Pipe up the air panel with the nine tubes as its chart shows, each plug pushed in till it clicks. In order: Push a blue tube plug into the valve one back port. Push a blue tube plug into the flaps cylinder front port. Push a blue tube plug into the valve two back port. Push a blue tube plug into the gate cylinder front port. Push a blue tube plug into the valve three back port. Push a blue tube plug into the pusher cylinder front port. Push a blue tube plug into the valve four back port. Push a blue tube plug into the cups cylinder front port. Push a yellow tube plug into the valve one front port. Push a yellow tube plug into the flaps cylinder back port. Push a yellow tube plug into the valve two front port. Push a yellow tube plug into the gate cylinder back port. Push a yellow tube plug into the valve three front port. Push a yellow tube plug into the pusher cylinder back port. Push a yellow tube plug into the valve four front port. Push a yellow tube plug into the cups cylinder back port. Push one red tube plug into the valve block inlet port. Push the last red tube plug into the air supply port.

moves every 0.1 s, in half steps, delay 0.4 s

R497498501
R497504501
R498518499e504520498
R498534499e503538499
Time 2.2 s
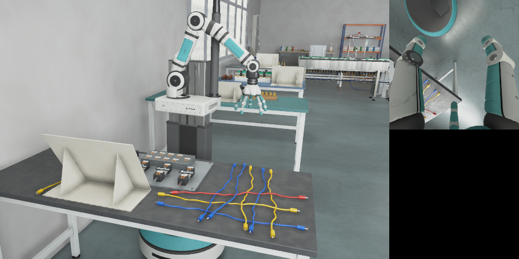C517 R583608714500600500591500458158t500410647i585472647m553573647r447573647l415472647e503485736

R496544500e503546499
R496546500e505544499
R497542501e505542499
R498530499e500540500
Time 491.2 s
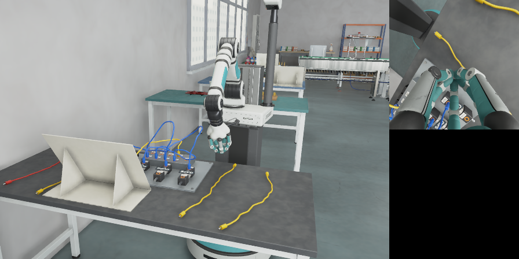C517 R533635614519595526445533423010t500486647i511496646m508510647r492510646l489496646e543519680

R513578517
R510564515
R504550509
R507530520500494500500
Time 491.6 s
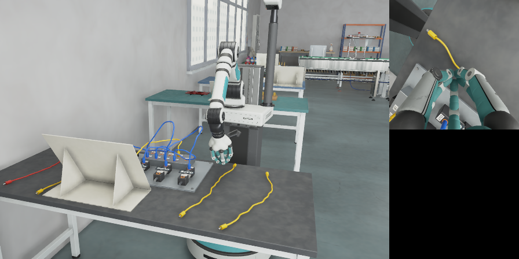C517 R536651617519594527445533423010t500487647i512496647m508511647r492511647l488496647e543523676

R519510543499488502500
R528500563497482501500
R533500575500478500500
R535500578500478500500r501499499
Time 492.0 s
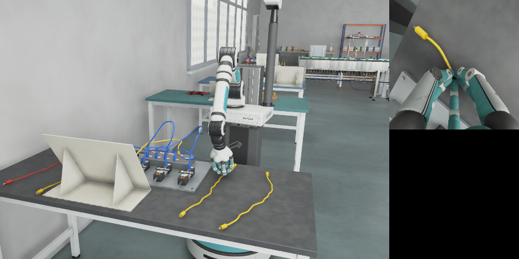C517 R538665620519594527447533422010t500487647i512496647m507510646r492511647l488496647e542530670

R537500579501478498500
R533500575503478499500
R527500564503482499500
R518500545501488498500r502499499
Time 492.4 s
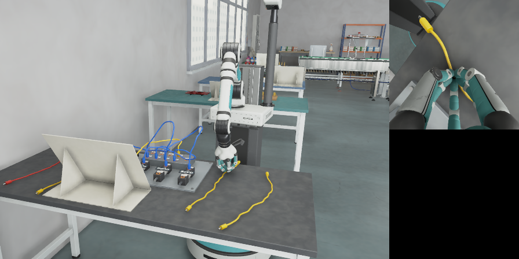C517 R544665633514595528457532416009t500487647i512496647m507509646r492510647l488496647e546524674

hold
hold
hold
hold
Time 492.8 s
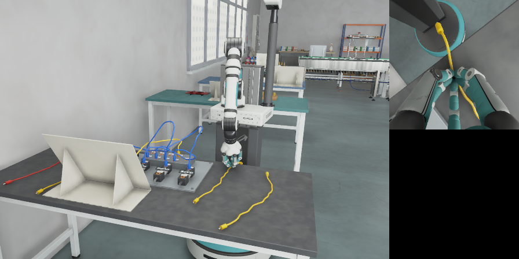C517 R551665647510595530470532410009t500487647i512496647m507509646r492510647l488496647e551518680

Rr503499499
R500498504t500499500i502500500m503503502r502500500l499500500
R500494504t500496500i505499500m505507502r499503500l495499500
R501490503t500492499i508498499m508511501r496507499l492498499
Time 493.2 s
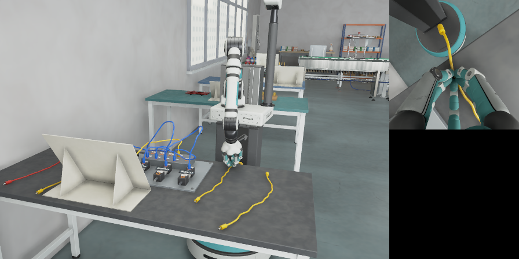C517 R551665648511595531471533410009t500487647i512496647m507509646r492510647l488496647e551518680

R499484502t500490499i510497499m510514500r493510499l490497499
R500478504t500489499i511496500m507510499r492511500l489496500
R505470512497500501500t500492500i509497501m504505500l491497501
R514468524496502502500m501501500r496504501
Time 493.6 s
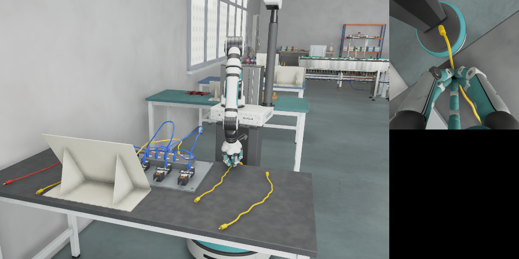C517 R551664648511594531471533410014t500484647i514496647m509513647r492511647l486496647e551517680

R529480549493506505500l497499500
R541494568488508505500
R546502576486508504500
R542508571489506503500
